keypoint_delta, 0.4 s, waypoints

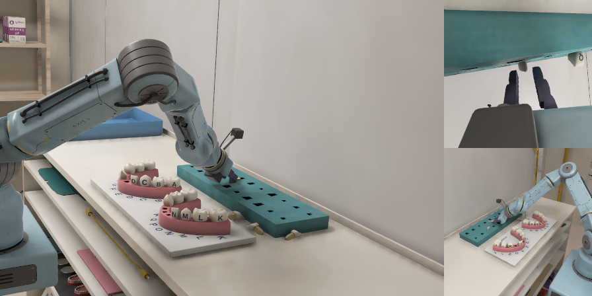R 50 415 1417, 48 59 65, -80 0 59, 23. Base. Camera 471, 1 23 97, 100 -6 0

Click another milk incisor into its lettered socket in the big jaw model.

R508510511499500501498500500 B500500500
